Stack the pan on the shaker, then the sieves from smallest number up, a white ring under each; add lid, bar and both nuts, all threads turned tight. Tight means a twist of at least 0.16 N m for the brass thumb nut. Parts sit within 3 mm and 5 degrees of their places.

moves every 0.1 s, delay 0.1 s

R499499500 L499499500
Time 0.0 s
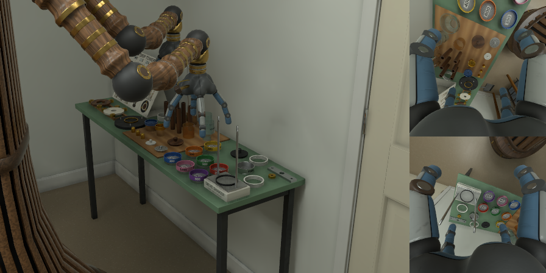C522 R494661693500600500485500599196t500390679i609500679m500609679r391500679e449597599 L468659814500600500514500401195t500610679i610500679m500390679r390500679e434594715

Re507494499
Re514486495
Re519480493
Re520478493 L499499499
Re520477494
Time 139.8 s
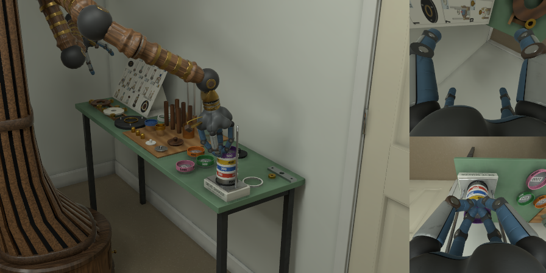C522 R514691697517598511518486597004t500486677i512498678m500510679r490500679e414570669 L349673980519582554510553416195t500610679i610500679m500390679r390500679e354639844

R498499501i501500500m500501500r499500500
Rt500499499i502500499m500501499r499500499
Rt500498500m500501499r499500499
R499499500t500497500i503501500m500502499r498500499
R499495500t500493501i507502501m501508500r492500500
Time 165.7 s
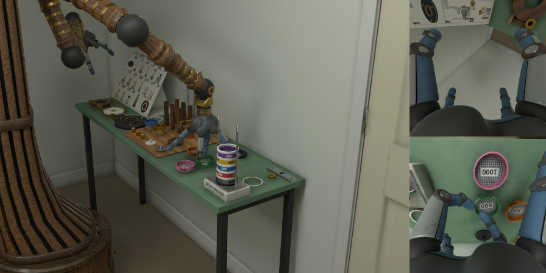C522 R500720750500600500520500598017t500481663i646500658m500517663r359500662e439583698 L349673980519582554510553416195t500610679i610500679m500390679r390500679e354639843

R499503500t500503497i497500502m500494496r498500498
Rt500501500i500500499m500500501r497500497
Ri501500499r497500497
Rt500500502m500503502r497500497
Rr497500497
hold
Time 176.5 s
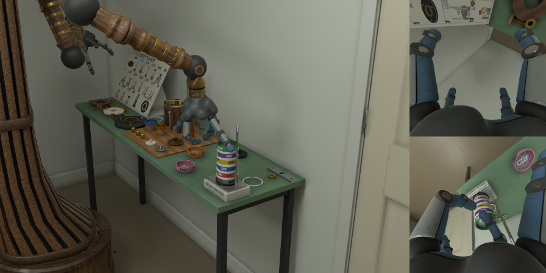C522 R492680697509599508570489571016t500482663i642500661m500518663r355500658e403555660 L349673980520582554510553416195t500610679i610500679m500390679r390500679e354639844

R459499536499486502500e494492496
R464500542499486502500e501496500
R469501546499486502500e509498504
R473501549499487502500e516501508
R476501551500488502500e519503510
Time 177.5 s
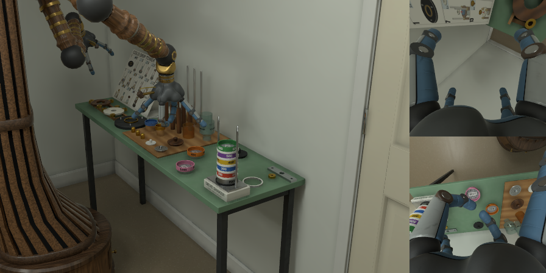C522 R464682749501600506527494596017t500482663i646500657m500519663r355500659e418557669 L349673980519582554510553416195t500610679i610500679m500390679r390500679e354639843

R483502553498489501500
R484502553499489500500e534512532
R484502554499489500500
R485502553499488500500
R486503554499488500500
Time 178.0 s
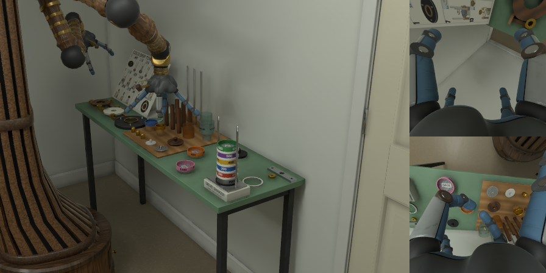C522 R456684778500600502506498600017t500482663i646500657m500519663r355500659e437564687 L349673980519582554510553416195t500610679i610500679m500390679r390500679e354639843

R486503554499489500500
R486503554499489500500
R487503554499489500500e528512552
R488504554499488500500
R488504554499488500500
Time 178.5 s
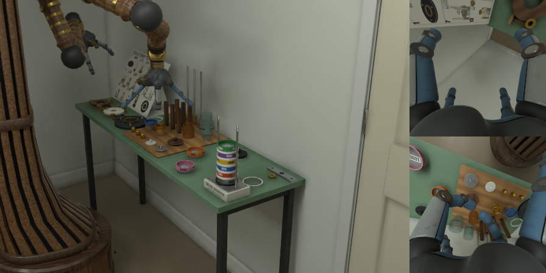C522 R450686808499600500483500599017t500482663i646500657m500519663r355500659e453572714 L349673980519582554510553416195t500610679i610500679m500390679r390500679e354639843

R489504554499489499500
R489504554499489499500e514511559
R490504554499488499500e512507560
R490505554499488499500e508507560
R491506554499488499500e504508559
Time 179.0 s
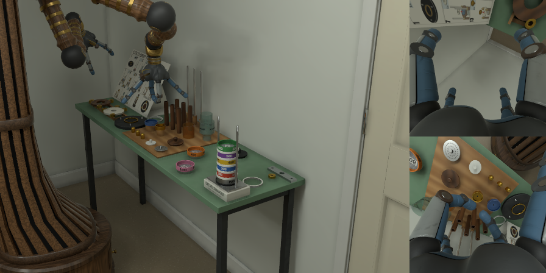C522 R445689838500600496462503592017t500482663i646500657m500519663r355500659e461578746 L349673980519582554510553416195t500610679i610500679m500390679r390500679e354639843

R492506554499488499500e500507559
R493507554500488499500e497506558
R494508553500488499500e493506557
R496510553500488499500e490505557
R497512552500488498500
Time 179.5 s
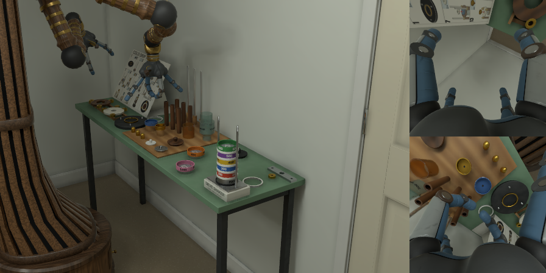C522 R443694868502600494441506581017t500482663i646500657m500519663r355500659e459581779 L349673981519582554510553416195t500610679i610500679m500390679r390500679e354639843

R499515550500487498500
R501519544500487498500
R504527533500488498500
R506534521500489498500e479515530
R507538508501491498500e482517519
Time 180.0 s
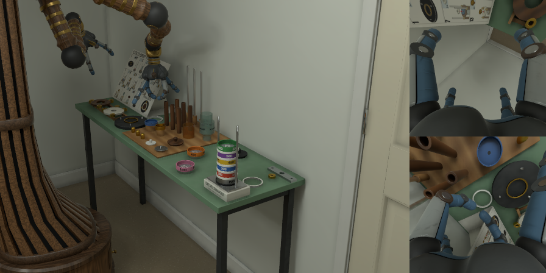C522 R444708890505600492424509565017t500482663i646500657m500519663r355500659e448587804 L349673981519582554510553416195t500610679i610500679m500390679r390500679e354639843

R507538498501493499500e484519509
R504534494501496499500e486520504
R502526495e489515503
R501513497501499499500
R501503498
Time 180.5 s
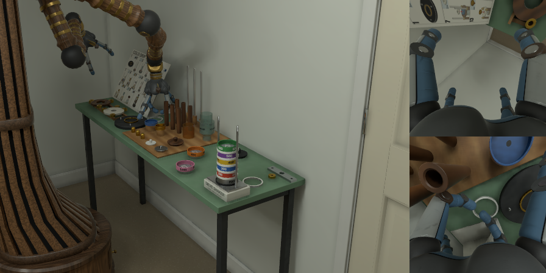C522 R446724889506600493420510559017t500482663i646500657m500519663r355500659e441595808 L349673981520582554510553416195t500610679i610500679m500390679r390500679e354639843

hold
hold
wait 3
R500499498
hold
R500499498
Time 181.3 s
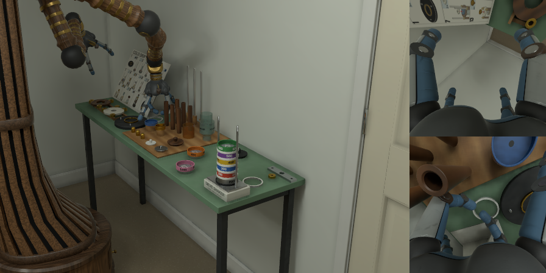C522 R446724889507600493420510559017t500482663i646500657m500519663r355500659e441595807 L349673981520582554510553416195t500610679i610500679m500390679r390500679e354639843

hold
hold
R500509499500501500500
R501518499500502500500
R500521498
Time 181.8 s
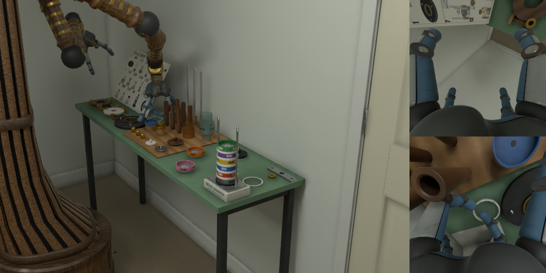C522 R447728889506600493421510560017t500482663i646500657m500519663r355500659e439598808 L349673981520582554510553416195t500610679i610500679m500390679r390500679e354639843

R500518499t500503500m500497500
R500514499t500505500m500495500
R500510499t500505500m500495500
R500505499t500505500m500495500
R500503497t500505500m500497502
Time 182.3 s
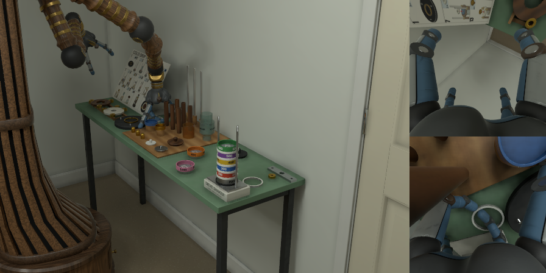C522 R447734889506600493421509560004t500488662i647500657m500511661r355500659e434602811 L349673981520582554510553416195t500610679i610500679m500390679r390500679e354638843

Rt500504500m500497502
Rt500500499i499500501m500500499
Rt500502497i496500504m500497497r502500502
Rt500504496i493500506m500494495r507500505
Ri491500508r510500508
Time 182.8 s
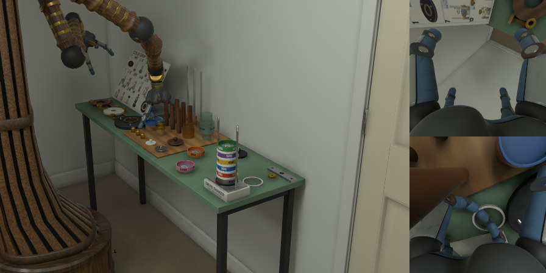C522 R447735889506600493421509560001t500489662i646500658m500510660r356500660e434602811 L349673981520582554510553416195t500610679i610500679m500390679r390500679e354639843

Ri489500509r508500506
R500502498501500499500i489500509
hold
Ri491500507r508500506
hold
hold
Ri492500506
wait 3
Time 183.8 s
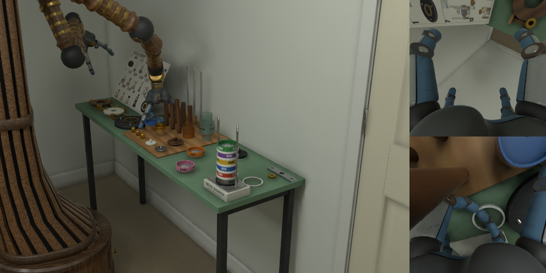C522 R447734889507600493421510560001t500490662i645500658m500510661r359500662e435602810 L349673981520582554510553416195t500610679i610500679m500390679r390500679e354639843

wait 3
R499501498
R499498498
R500495498
R500492498i492500506m500493495r508500506
R499489499i492500506r508500505e507492499
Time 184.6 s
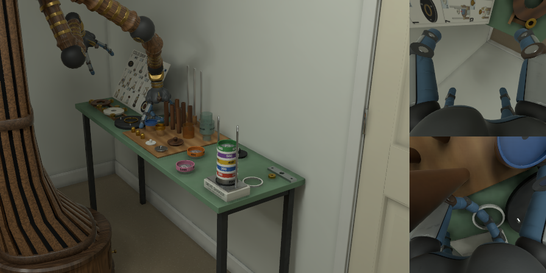C522 R447733889507600493421510560000t500490662i639500663m500510661r365500667e436601809 L349673981520582554510553416195t500610679i610500679m500390679r390500679e354639843

R499487499i492500506r508500505
R499487499i492500505r508500505
R500490499i492500505m500494496r508500505
R500494499i492500505r509500505
Rt500504497i492500505
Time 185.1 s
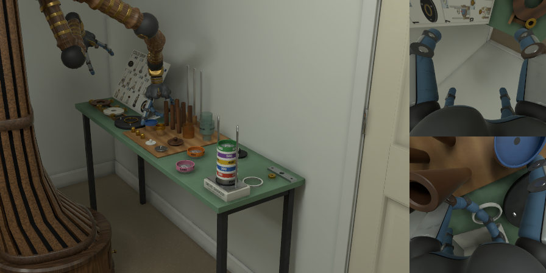C522 R447727889507600493421510560000t500490662i627500671m500509660r378500674e440598808 L349673981520582554510553416195t500610679i610500679m500390679r390500679e354639843

Ri491500504r505500502
Ri492500504r504500501
hold
hold
R499502499
